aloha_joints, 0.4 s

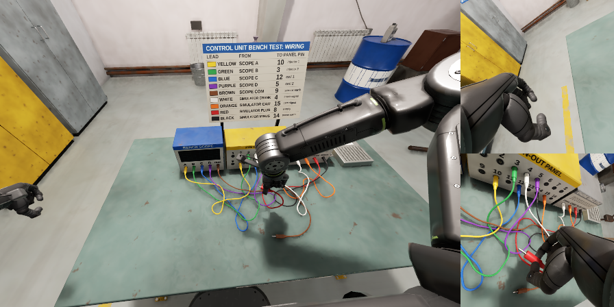R joints 118 33 -132 126 84 -72 125, 392 -150 145, -35 12 -93, 71 -62 -34, 0, tips 15 29 90, 16 47 91, 6 37 53, -8 35 48, -18 34 43. L joints 36 115 -57 125 59 -40 70, 380 489 187, 3 -4 -100, -87 -50 0, 14, tips 14 -21 91, 14 -58 91, 5 -36 62, -9 -34 56, -18 -33 50. Torso joints 734. Base. Head -5 46. Camera 133 -6 605, 69 -6 -72, -9 -100 0
[0.623, 2.003, -0.994, 2.182, 1.026, -0.704, 1.227, 0.17, 0.014, -0.021, 0.091, 0.014, -0.058, 0.091, 0.005, -0.036, 0.062, -0.009, -0.034, 0.056, -0.018, -0.033, 0.050, 2.058, 0.584, -2.297, 2.207, 1.474, -1.260, 2.182, 0.00, 0.015, 0.029, 0.090, 0.016, 0.047, 0.091, 0.006, 0.037, 0.053, -0.008, 0.035, 0.048, -0.018, 0.034, 0.043, 0.734, 0.000, 0.000, 0.000, -0.088, 0.804]

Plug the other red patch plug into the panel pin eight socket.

[0.623, 2.004, -0.992, 2.181, 1.030, -0.705, 1.224, 0.17, 0.014, -0.021, 0.091, 0.014, -0.058, 0.091, 0.005, -0.036, 0.062, -0.009, -0.033, 0.056, -0.018, -0.033, 0.050, 2.021, 0.889, -2.347, 1.906, 1.597, -1.215, 2.186, 0.00, 0.018, 0.050, 0.076, 0.021, 0.027, 0.076, 0.006, 0.038, 0.053, -0.008, 0.034, 0.048, -0.018, 0.035, 0.043, 0.733, 0.000, 0.000, 0.000, -0.085, 0.804]
